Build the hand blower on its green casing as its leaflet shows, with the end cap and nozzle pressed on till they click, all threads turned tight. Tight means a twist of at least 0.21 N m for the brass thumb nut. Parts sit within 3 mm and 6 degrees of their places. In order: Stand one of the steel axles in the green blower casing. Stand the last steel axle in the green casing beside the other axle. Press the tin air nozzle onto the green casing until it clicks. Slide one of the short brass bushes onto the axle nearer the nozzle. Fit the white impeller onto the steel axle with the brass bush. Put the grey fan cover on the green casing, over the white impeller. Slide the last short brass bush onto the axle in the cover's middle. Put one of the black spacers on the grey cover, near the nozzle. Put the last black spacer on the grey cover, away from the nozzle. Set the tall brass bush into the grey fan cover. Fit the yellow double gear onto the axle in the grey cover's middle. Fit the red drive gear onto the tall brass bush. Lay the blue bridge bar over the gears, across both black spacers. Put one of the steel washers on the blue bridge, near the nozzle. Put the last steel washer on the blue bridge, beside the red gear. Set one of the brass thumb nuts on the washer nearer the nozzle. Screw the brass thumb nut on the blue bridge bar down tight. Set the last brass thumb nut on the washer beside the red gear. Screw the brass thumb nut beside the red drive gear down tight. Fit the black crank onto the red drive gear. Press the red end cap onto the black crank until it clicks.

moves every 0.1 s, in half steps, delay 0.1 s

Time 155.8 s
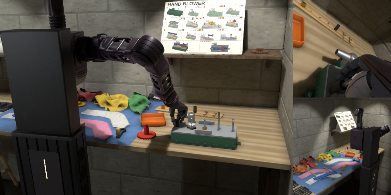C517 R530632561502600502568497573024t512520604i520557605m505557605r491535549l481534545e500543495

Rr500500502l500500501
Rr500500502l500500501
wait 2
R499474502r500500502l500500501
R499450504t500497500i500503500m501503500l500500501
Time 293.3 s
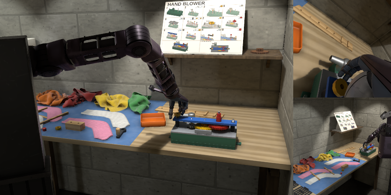C517 R530623561500600500567499574055t517497604i520566605m505566605r492534556l482533550e491535499

Rt497515501
hold
hold
R498494499500502500500t500504500i500495500m500495500
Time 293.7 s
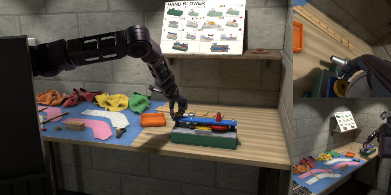C517 R530623561500600500567500574041t513512604i520566605m505566605r492534556l482533550e492535499

R497490501500504500500t500504500
R497492501500504500500t500504500
R496498501500504500500t500504500i500496500m500496500
R496500501500504500500t500504500i500496500m500496500
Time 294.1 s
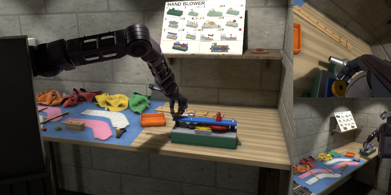C517 R530622561500600500569500572032t513516605i520561605m505561605r492534556l482533550e491534498

R498500499500504500500t500504500m500496500
R498498499500506500500t500504500i500496500m500496500
R496498501500508500500t500505500i500496500m500501500
R496500501498518499500t499500500
